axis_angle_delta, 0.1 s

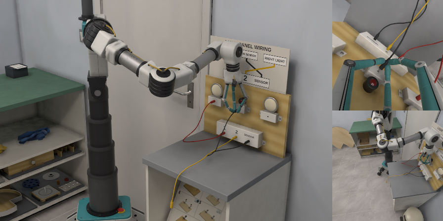R 634 -278 189, 12 9 -99, -76 65 -3, 7, tips 0 -14 198, 6 4 197, -7 4 197. Base. Camera 102 -2185 927, 10 93 -35, 99 -11 0

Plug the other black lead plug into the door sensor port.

position: 0.3 0.3 0.5; rotation: 0.65 -0.76 0.00 2.8; gripper: 0.0; thumb: 0.0 1.4 -0.5; index: -0.2 -0.9 -0.2; middle: 0.2 -0.9 -0.2
base: 0.0 0.0 0.0
